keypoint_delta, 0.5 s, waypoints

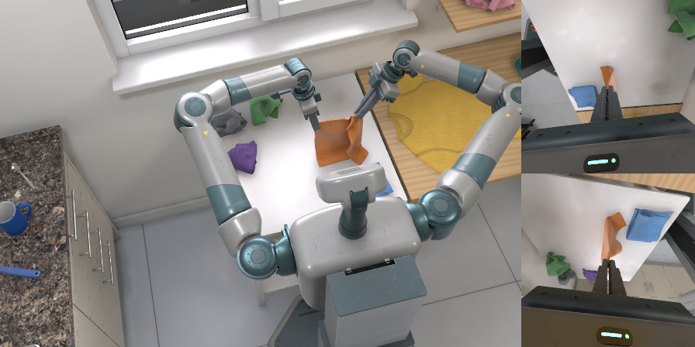R 200 1547 1165, -50 85 -18, 22 -7 -97, 5. L 56 1555 1132, 22 98 -3, -22 8 97, 3. Base. Camera 2536, -7 85 52, 100 8 0

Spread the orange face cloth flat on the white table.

R487564563500501492502496483 L485562565503501488505496480 B500500500
